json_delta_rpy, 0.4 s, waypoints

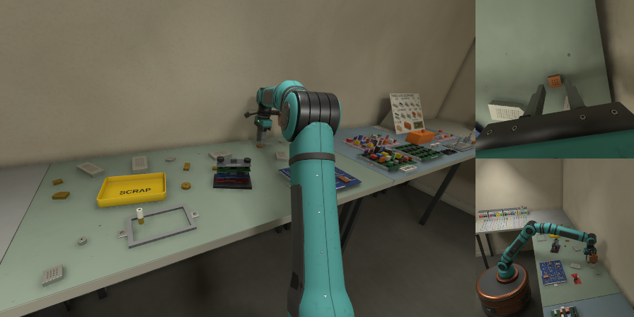R 791 -541 38, 0 0 -100, 93 -37 0, 38. Base. Camera 80 244 436, 67 -60 -44, -64 -77 8

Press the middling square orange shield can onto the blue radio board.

{"arm": {"position": {"x": 0.7, "y": 0.1, "z": -6.1}, "rotation": {"roll": 0.0, "pitch": -0.2, "yaw": 0.0}}, "base": {"forward": 0.0, "left": -0.1, "turn_left": 0.0}}
